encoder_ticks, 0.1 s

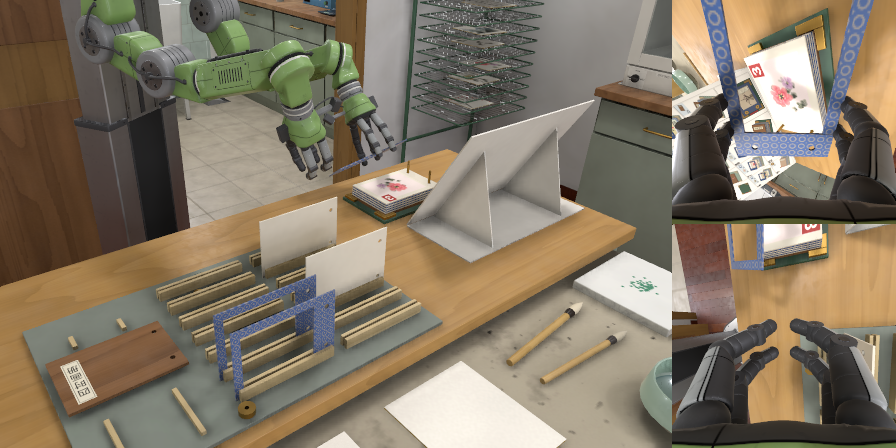R joints 8 -15 76 45 77 -138 87, 505 -158 161, 1 40 -92, 82 -53 -22, 14, tips 18 -15 146, 18 15 147, -18 15 147, -18 -15 147. L joints -11 -12 34 89 33 -90 -11, 572 74 115, 55 -21 -81, -50 69 -52, 119, tips 19 68 148, 18 -67 147, -18 -67 148, -18 68 148. Torso joints 816. Base. Camera 978 -1184 651, -33 81 -49, 92 39 2
2142,1879,2917,2559,2923,481,3034,14,18,-15,146,18,15,147,-18,15,147,-18,-15,147,1921,1910,2436,3057,2418,1029,1921,119,19,68,148,18,-67,147,-18,-67,148,-18,68,148,816,0,0,2048

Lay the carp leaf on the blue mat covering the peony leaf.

2179,1893,2887,2618,2831,441,2973,13,19,-14,146,18,15,147,-18,15,147,-18,-14,147,1895,2070,2448,2874,2452,832,2116,104,19,50,151,18,-39,151,-18,-39,151,-18,39,151,816,0,0,2048
